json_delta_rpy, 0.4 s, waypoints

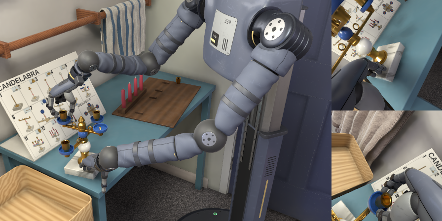R 602 -237 223, -1 -1 -100, 94 -35 -1, 33, tips 15 23 124, 24 70 125, 6 71 125, -10 41 60, -22 41 54. L 533 -66 36, 11 -15 -98, -10 98 -16, 96, tips 15 12 123, 21 -106 124, 4 -107 125, -13 -107 122, -28 -104 102. Base. Camera 735 935 882, -36 -79 -49, -91 40 3

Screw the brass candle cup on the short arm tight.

{"right": {"position": {"x": 1.8, "y": 0.8, "z": 0.9}, "rotation": {"roll": 0.4, "pitch": -0.3, "yaw": 48.9}, "thumb": {"thumb_x": 0.2, "thumb_y": 0.0, "thumb_z": 0.0}, "index": {"index_x": 0.0, "index_y": 0.4, "index_z": 0.0}, "middle": {"middle_x": 0.0, "middle_y": -0.6, "middle_z": 0.6}, "ring": {"ring_x": 0.0, "ring_y": -1.0, "ring_z": 5.6}, "little": {"little_x": 0.9, "little_y": -2.0, "little_z": 4.5}}, "left": {"position": {"x": 0.2, "y": 0.2, "z": -0.3}, "thumb": {"thumb_x": 0.0, "thumb_y": -0.1, "thumb_z": 0.0}, "index": {"index_x": -0.1, "index_y": 1.0, "index_z": -0.1}, "middle": {"middle_x": 0.1, "middle_y": 0.0, "middle_z": 0.0}}, "base": {"forward": 0.0, "left": -0.1, "turn_left": 0.0}}
